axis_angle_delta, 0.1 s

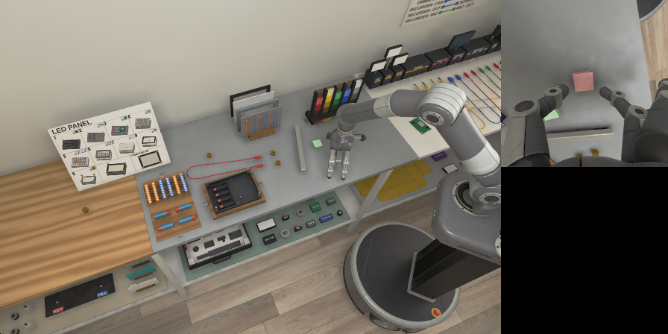R 572 -127 43, 0 1 -100, -28 96 1, 56, tips 0 -41 176, 30 125 157, 0 38 179, -30 125 157. Base. Camera 571 852 1334, 22 -50 -84, -92 -40 0

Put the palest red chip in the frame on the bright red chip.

position: 0.0 0.0 -1.5; rotation: -0.14 -0.97 0.18 0.1; gripper: 4.5; thumb: 0.0 0.4 0.0; index: 0.0 -0.1 0.1; middle: 0.0 -0.5 0.0; ring: 0.0 0.0 0.0
base: 0.0 0.0 0.0
